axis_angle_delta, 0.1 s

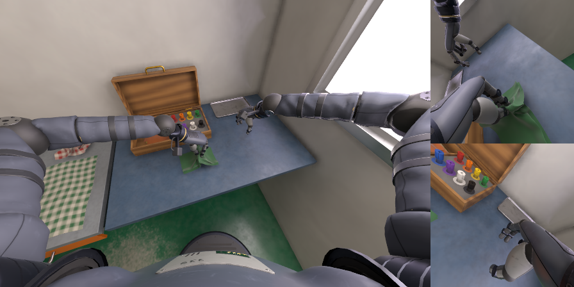R 623 -139 94, 0 0 -100, 90 44 0, 57, tips 15 11 124, 24 83 125, 6 83 125, -10 41 66, -21 39 59. L 490 68 60, 0 0 -100, -35 94 0, 0, tips 14 -39 125, 24 -49 125, 7 -51 126, -10 -43 56, -22 -42 51. Base. Head 0 52. Camera 126 0 592, 62 0 -78, 0 -100 0

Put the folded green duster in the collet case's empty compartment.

right position: 0.0 0.0 0.0; gripper: 5.6; thumb: 0.0 0.0 0.0; index: 0.0 0.0 0.0; middle: 0.0 0.0 0.0; ring: 0.0 0.0 0.0; little: 0.1 0.0 0.0
left position: 0.0 0.0 0.7; rotation: 0.31 0.59 -0.74 0.1; thumb: 0.7 -4.1 -2.3; index: -0.6 1.8 -0.9; middle: -0.3 2.0 -1.2; ring: 0.0 0.0 0.0; little: 0.0 0.0 0.0
